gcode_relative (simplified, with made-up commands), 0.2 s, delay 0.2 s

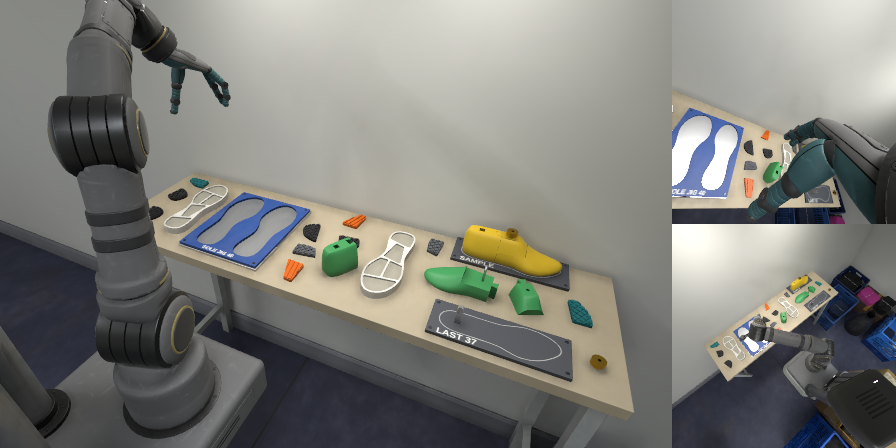R 428 181 409, 0 0 -100, 87 -50 0, 81, tips 13 -10 103, 18 89 104, 3 90 105. Base. Camera -173 -390 662, 75 34 -57, 41 -91 1

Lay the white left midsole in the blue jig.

M100 (base) 25.2 45.8 -0.1
